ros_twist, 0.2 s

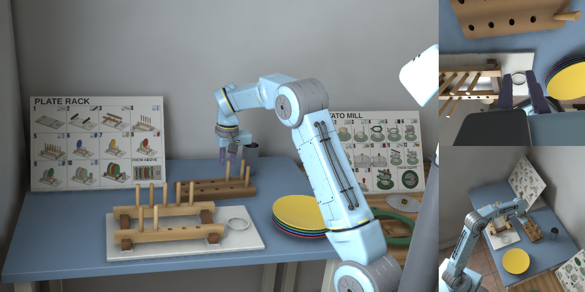R 592 -208 1010, 3 -2 -100, -51 -86 0, 21. Camera -153 886 1638, 52 -75 -40, -80 -60 6

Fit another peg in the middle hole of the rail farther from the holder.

twist: {linear: {x: -0.007, y: -0.223, z: -0.013}, angular: {x: 0.04, y: 0.03, z: 0.01}}
gripper: {position: 0.021}
